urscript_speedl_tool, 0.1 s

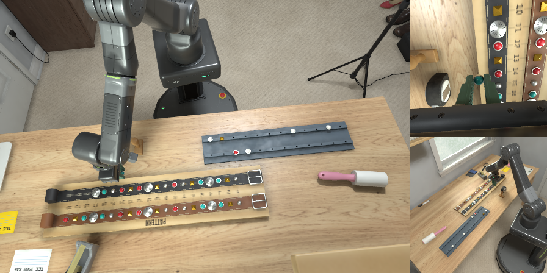R -332 837 271, 0 100 1, 9 1 -100, 17. Base. Camera 928, -5 90 43, 100 5 0

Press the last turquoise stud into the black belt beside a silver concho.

speedl(in_tool([-0.237, 0.071, 0.008, 0.00, 0.00, 0.00]), a=5)
rq_move(254)
set_base([0.000, 0.000, 0.00])
